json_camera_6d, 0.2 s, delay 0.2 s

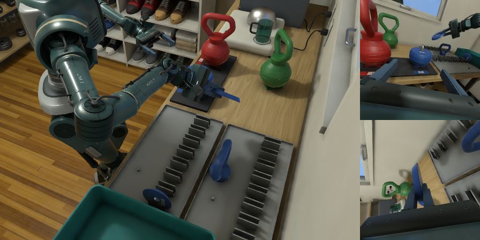R 131 -93 1006, 83 26 50, -37 92 12, 14. L -74 -316 1322, 73 56 -38, -67 54 -50, 110. Base. Camera 1712, 0 -69 -72
{"right": {"position": [0.131, -0.093, 1.006], "rotation": [0.425, 0.283, -0.860, -0.365, 0.923, 0.124], "gripper": 0.014}, "left": {"position": [-0.074, -0.316, 1.322], "rotation": [0.075, -0.627, -0.775, -0.675, 0.540, -0.503], "gripper": 0.110}, "base": [0.000, 0.000, 0.000]}

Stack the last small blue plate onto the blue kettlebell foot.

{"right": {"position": [0.096, -0.170, 1.069], "rotation": [0.377, 0.451, -0.809, -0.245, 0.891, 0.382], "gripper": 0.000}, "left": {"position": [-0.074, -0.317, 1.322], "rotation": [0.075, -0.628, -0.775, -0.675, 0.540, -0.503], "gripper": 0.110}, "base": [0.000, 0.000, 0.000]}
